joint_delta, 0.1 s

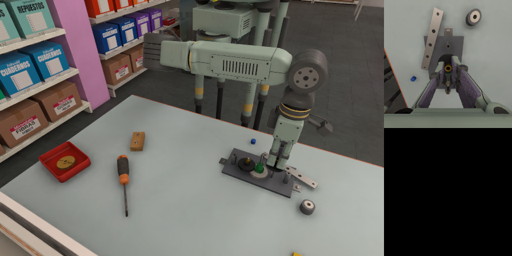R joints 1 111 -84 98 -68 93 1, 536 389 85, 0 0 -100, 99 14 0, 15. Torso joints 598. Base. Camera 1002 440 520, -64 -45 -63, -57 82 0

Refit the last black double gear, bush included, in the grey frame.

R501492491509491489504495
